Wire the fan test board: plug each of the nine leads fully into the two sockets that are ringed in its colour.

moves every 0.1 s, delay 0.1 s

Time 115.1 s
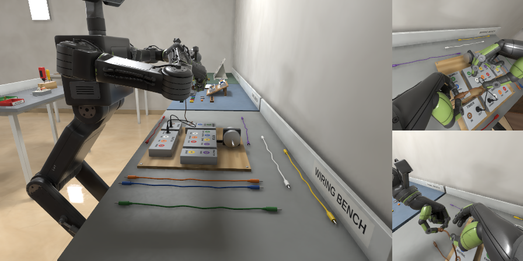C519 R500541544487575565597497523022t515528624i524566625m506566625r490540566l478539559e488527432 L498554556448562442415455528000t517465606i519444607m507455563r490457556l478458551e435512627

R494520501e496513498 L496510487498500509500
R499517492 L497508490498500507500
R500512491 L497506492499499505500
R500507494 L498503495499499503500
R500503497 L498501497
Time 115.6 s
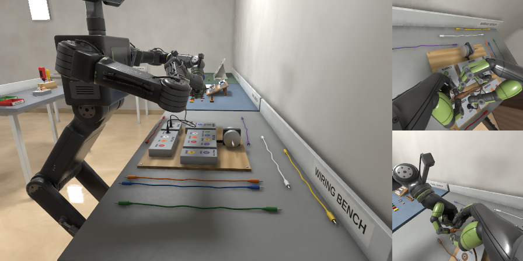C519 R497551546485572568597497524022t515528624i524566625m506566625r490540566l478539559e485535431 L496559550439551440423443529000t517465606i519444607m507455563r490457556l478458551e441515625

L499499499500500501500
R499499499
L499498499
hold
L499499499
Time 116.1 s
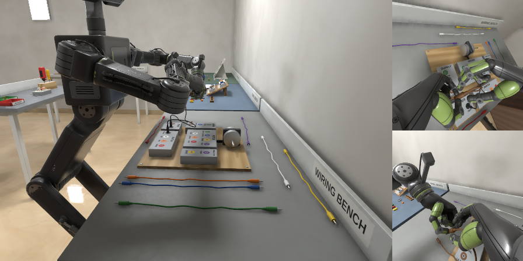C519 R498553545485572568597497524022t515528624i524566625m506566625r490540566l478539559e485535431 L496560550438549439425441529000t517465606i519444607m507455563r490457556l478458551e442516625

R498498499 L499499499
R498498498
L498499498
hold
hold
hold
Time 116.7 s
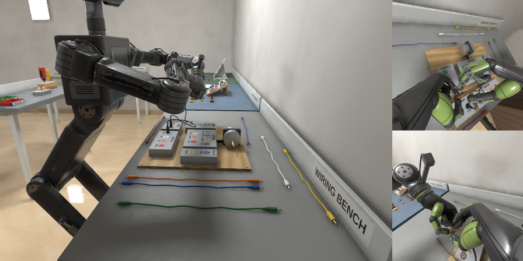C519 R497553545485572568597497524022t515528624i524566625m506566625r490540566l478539559e485535430 L495560549438549439425441529000t517465606i519444607m507455563r490457556l478458551e442516625

R497500501500502498500
R496502502500503496500
R495503502499504496500
R495502502499504497500
R496500501500502498500
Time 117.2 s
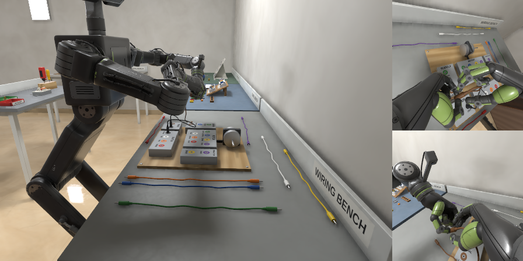C519 R496554546492573568598492520022t515528624i524566625m506566625r490540566l478539559e485537433 L495560549438549439425441529000t517465606i519444607m507455563r490457556l478458551e441516625

hold
hold
Rt500504500i500496500m500496500
hold
Rt500504500m500496500
Rt500503500i500496500m500496500
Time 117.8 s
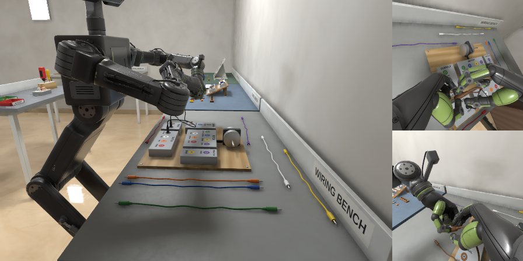C519 R496554546493573568598491519017t515531624i524563625m506563625r490540566l478539559e485538434 L495560549438549439425441529000t517465606i519444607m507455563r490457556l478458551e442516625

R499499499t500503500i500496500m500496500
Rt500503500i500496500m500496500
Rt500503500i499496500m500495500
Rt500503500i499496500m500495500
Rt500504500i500496500m499500500
